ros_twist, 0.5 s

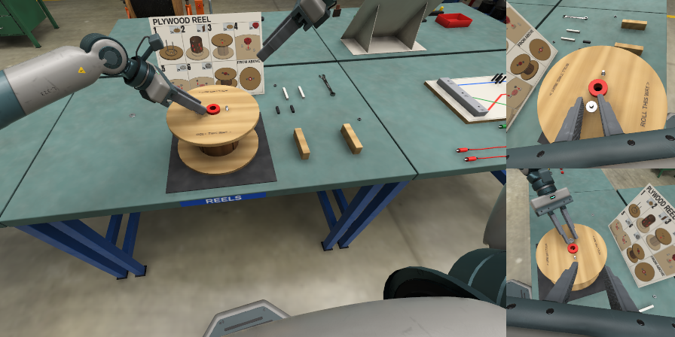R 693 -207 1175, 33 57 -75, 86 -51 0, 52. L 710 -10 1026, 20 -62 -76, -95 -30 0, 29. Base. Camera 129 -21 1446, 59 -16 -79, -26 -97 0

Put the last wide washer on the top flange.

right_twist: {linear: {x: 0.000, y: 0.000, z: 0.000}, angular: {x: 0.00, y: 0.00, z: 0.00}}
right_gripper: {position: 0.052}
left_twist: {linear: {x: -0.012, y: 0.035, z: 0.084}, angular: {x: 0.00, y: 0.00, z: 0.00}}
left_gripper: {position: 0.029}
cmd_vel: {linear: {x: 0.000, y: 0.000}, angular: {z: 0.000}}
